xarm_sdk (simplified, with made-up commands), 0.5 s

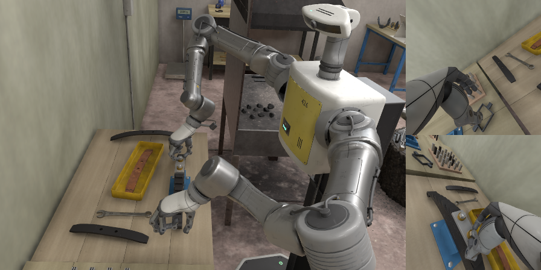R 458 -257 146, -1 -2 -100, 93 36 -2, 11, tips 16 31 122, 18 70 123, 7 47 80, -11 44 71. L 541 195 233, 0 0 -100, -98 18 0, 50, tips 13 -17 134, 26 -84 135, 7 -84 135, -11 -44 72. Base. Camera 624 850 939, -19 -83 -52, -98 19 5
right.set_servo_cartesian([457.7, -257.2, 146.3, -178.9, 1.0, 111.0])
right.set_gripper_position(92)
right.move_thumb(16.5, 31.0, 122.1)
right.move_index(18.2, 70.1, 123.2)
right.move_middle(7.0, 46.8, 79.7)
right.move_ring(-10.6, 43.8, 71.1)
left.set_servo_cartesian([541.3, 194.8, 233.3, 180.0, -0.1, -100.3])
left.set_gripper_position(414)
left.move_thumb(13.1, -17.3, 133.7)
left.move_index(26.0, -83.8, 135.4)
left.move_middle(7.4, -84.1, 135.4)
left.move_ring(-10.8, -43.8, 71.6)
base.move(0.0, 0.0, 0.0)

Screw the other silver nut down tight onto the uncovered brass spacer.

right.set_servo_cartesian([462.1, -255.5, 148.1, -180.0, -0.1, 157.4])
right.set_gripper_position(43)
right.move_thumb(17.5, 36.0, 122.1)
right.move_index(18.1, 69.0, 123.4)
right.move_middle(7.0, 47.2, 79.3)
right.move_ring(-10.6, 43.8, 71.2)
left.set_servo_cartesian([542.6, 195.5, 232.7, 180.0, 0.0, -100.3])
left.move_thumb(12.5, -16.6, 133.8)
left.move_index(26.2, -84.4, 135.4)
left.move_middle(7.2, -84.8, 135.4)
left.move_ring(-10.8, -43.8, 71.5)
base.move(-0.1, -0.1, -0.1)
